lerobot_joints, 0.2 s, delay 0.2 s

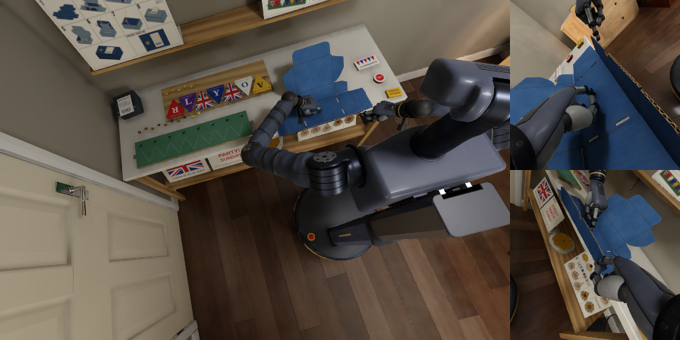R joints 36 72 -80 132 19 -36 44, 360 -188 782, 7 5 -100, 76 64 8, 0, tips 33 78 94, 29 110 121, 6 40 64, -10 38 59, -22 38 55. L joints 44 38 -65 92 79 -52 -51, 504 88 760, 13 -3 -99, -7 100 -4, 0, tips 32 -78 94, 29 -110 121, 6 -40 64, -10 -37 58, -22 -38 54. Torso joints 677. Base. Camera -86 407 1806, 33 2 -94, -24 -97 -10
{"right_j1.pos": 36.2, "right_j2.pos": 72.0, "right_j3.pos": -80.5, "right_j4.pos": 131.6, "right_j5.pos": 19.2, "right_j6.pos": -35.7, "right_j7.pos": 44.0, "right_grip.pos": 0, "right_thumb_x.pos": 32.7, "right_thumb_y.pos": 77.8, "right_thumb_z.pos": 94.3, "right_index_x.pos": 28.7, "right_index_y.pos": 110.1, "right_index_z.pos": 121.2, "right_middle_x.pos": 5.6, "right_middle_y.pos": 40.3, "right_middle_z.pos": 63.9, "right_ring_x.pos": -10.0, "right_ring_y.pos": 37.9, "right_ring_z.pos": 58.6, "right_little_x.pos": -21.7, "right_little_y.pos": 37.6, "right_little_z.pos": 54.8, "left_j1.pos": 43.9, "left_j2.pos": 38.0, "left_j3.pos": -64.5, "left_j4.pos": 91.6, "left_j5.pos": 79.0, "left_j6.pos": -51.7, "left_j7.pos": -50.5, "left_grip.pos": 0, "left_thumb_x.pos": 32.3, "left_thumb_y.pos": -78.0, "left_thumb_z.pos": 93.9, "left_index_x.pos": 28.8, "left_index_y.pos": -110.3, "left_index_z.pos": 120.9, "left_middle_x.pos": 5.6, "left_middle_y.pos": -40.1, "left_middle_z.pos": 63.7, "left_ring_x.pos": -9.8, "left_ring_y.pos": -37.2, "left_ring_z.pos": 58.4, "left_little_x.pos": -22.1, "left_little_y.pos": -37.5, "left_little_z.pos": 54.2, "t1.pos": 677.1, "forward.pos": 0.0, "left.pos": 0.0, "turn_left.pos": 0.0}

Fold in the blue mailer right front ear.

{"right_j1.pos": 57.0, "right_j2.pos": 66.6, "right_j3.pos": -87.4, "right_j4.pos": 119.1, "right_j5.pos": 61.9, "right_j6.pos": -37.1, "right_j7.pos": 3.5, "right_grip.pos": 0, "right_thumb_x.pos": 33.1, "right_thumb_y.pos": 78.2, "right_thumb_z.pos": 94.3, "right_index_x.pos": 29.0, "right_index_y.pos": 110.7, "right_index_z.pos": 121.0, "right_middle_x.pos": 5.6, "right_middle_y.pos": 40.5, "right_middle_z.pos": 64.2, "right_ring_x.pos": -10.1, "right_ring_y.pos": 38.1, "right_ring_z.pos": 58.4, "right_little_x.pos": -21.4, "right_little_y.pos": 37.6, "right_little_z.pos": 54.8, "left_j1.pos": 44.2, "left_j2.pos": 37.7, "left_j3.pos": -65.6, "left_j4.pos": 91.2, "left_j5.pos": 77.5, "left_j6.pos": -52.7, "left_j7.pos": -50.1, "left_grip.pos": 0, "left_thumb_x.pos": 32.7, "left_thumb_y.pos": -78.4, "left_thumb_z.pos": 94.4, "left_index_x.pos": 29.8, "left_index_y.pos": -92.7, "left_index_z.pos": 125.9, "left_middle_x.pos": 5.6, "left_middle_y.pos": -39.9, "left_middle_z.pos": 64.0, "left_ring_x.pos": -9.8, "left_ring_y.pos": -37.3, "left_ring_z.pos": 58.2, "left_little_x.pos": -22.0, "left_little_y.pos": -37.5, "left_little_z.pos": 54.2, "t1.pos": 676.6, "forward.pos": 0.0, "left.pos": 0.0, "turn_left.pos": 0.0}
